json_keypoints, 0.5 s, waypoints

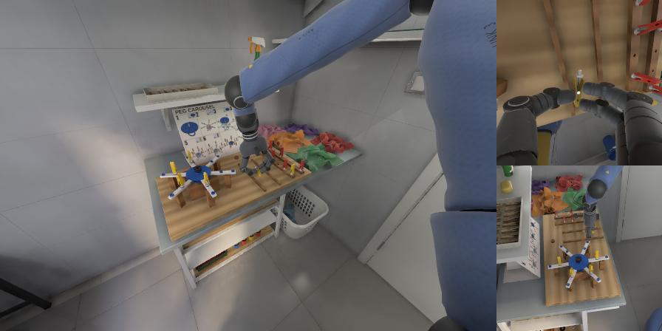R 709 -165 73, 6 -22 -97, 14 -96 23, 7, tips 0 -17 159, 15 14 160, -15 11 160. Base. Head -10 35. Camera 142 -19 516, 81 -14 -58, -17 -99 0
{"arm": {"points": [701.2, -138.3, 189.7, 706.9, -151.7, 69.9, 710.8, -177.8, 76.0], "thumb": [0.0, -17.2, 158.7], "index": [15.2, 14.1, 160.5], "middle": [-15.2, 10.7, 159.6]}, "base": [0.0, 0.0, 0.000], "head": [-0.171, 0.610]}

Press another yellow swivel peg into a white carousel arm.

{"arm": {"points": [675.3, -126.0, 170.0, 681.1, -147.5, 51.6, 688.3, -165.4, 56.9], "thumb": [0.0, -12.4, 155.8], "index": [15.2, 8.3, 157.6], "middle": [-15.2, 7.6, 157.8]}, "base": [-0.1, 0.0, 0.000], "head": [-0.169, 0.611]}
